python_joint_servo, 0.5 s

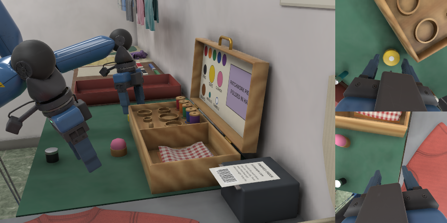R joints 29 -5 124 16 -105 -43, 413 -333 853, 32 12 -94, 34 -94 0, 60. L joints -6 16 90 6 -99 -37, 558 140 804, 12 -12 -98, -71 -71 0, 64. Torso joints 642. Base. Camera 453 -1056 1177, 17 94 -31, 98 -19 -3
right.servo_j([0.502, -0.096, 2.172, 0.271, -1.830, -0.748])
right.gripper.move(0.060)
left.servo_j([-0.106, 0.288, 1.574, 0.111, -1.725, -0.653])
left.gripper.move(0.064)
torso.move(0.642)
base.move(0.000, 0.000, 0.000)

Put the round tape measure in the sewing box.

left.servo_j([-0.113, 0.278, 1.523, 0.109, -1.663, -0.654])
left.gripper.move(0.024)
